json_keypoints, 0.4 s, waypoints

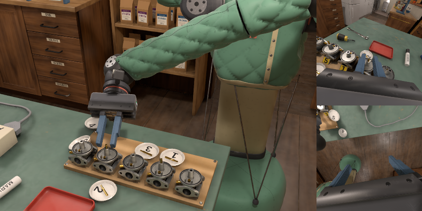R 516 -619 324, 0 0 -100, 0 -100 0, 110. L 803 -333 87, 89 16 -42, 17 -99 0, 22. Camera 1318 -60 553, -81 -23 -54, -27 96 0
{"right": {"points": [516.2, -618.7, 443.7, 516.1, -553.5, 323.8, 516.0, -683.5, 323.7]}, "left": {"points": [696.0, -351.6, 138.1, 806.7, -353.2, 87.3, 799.6, -312.2, 87.5]}}

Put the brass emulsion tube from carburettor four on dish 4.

{"left": {"points": [696.8, -351.7, 138.8, 805.6, -342.6, 87.9, 802.1, -322.9, 88.0]}}
